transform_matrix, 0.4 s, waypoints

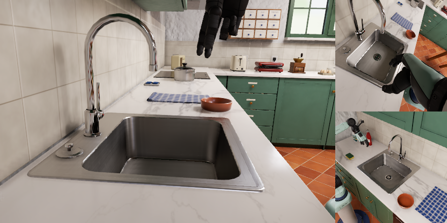R 452 48 1189, 20 19 -96, 4 -98 -19, 68, tips 15 5 125, 24 87 125, 6 90 125, -10 40 66, -21 39 59. Camera 482 562 1187, 8 -96 -25, -100 -9 2
matrix: 0.978 0.035 0.205 0.452 -0.005 -0.982 0.191 0.048 0.207 -0.188 -0.960 1.189; gripper: 0.068; thumb: 0.015 0.005 0.125; index: 0.024 0.087 0.125; middle: 0.006 0.090 0.125; ring: -0.010 0.040 0.066; little: -0.021 0.039 0.059

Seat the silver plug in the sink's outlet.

matrix: 0.891 0.142 0.431 0.501 -0.020 -0.936 0.351 0.028 0.453 -0.321 -0.831 1.108; gripper: 0.044; thumb: 0.015 0.016 0.124; index: 0.024 0.074 0.125; middle: 0.006 0.077 0.125
